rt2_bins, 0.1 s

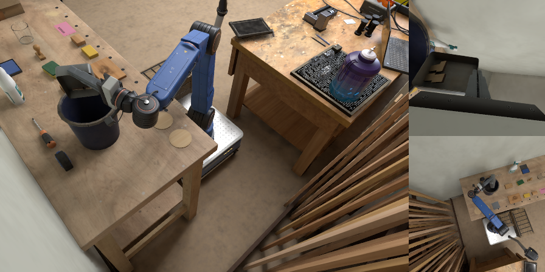R 240 -659 372, -92 -36 17, 23 -11 97, 3. Camera 1016 -860 1028, -39 44 -81, 68 73 7

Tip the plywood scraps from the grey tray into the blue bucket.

0 136 125 125 136 142 132 255
